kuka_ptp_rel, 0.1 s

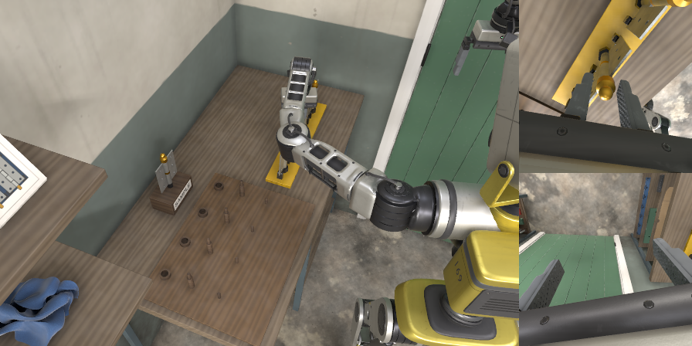R joints 152 -1 -127 61 -22 99 -134, 403 -4 477, 0 0 -100, 0 100 0, 110. L joints 79 51 -70 57 -102 96 11, 537 438 150, 0 0 -100, 12 -99 0, 31. Torso joints 432. Base. Camera -503 453 1082, 65 7 -76, 11 -99 0

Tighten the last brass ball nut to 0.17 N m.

L: PTP_REL {A1 -0.30, A2 -0.13, A3 0.57, A4 0.05, A5 -0.39, A6 0.22, A7 12.58}
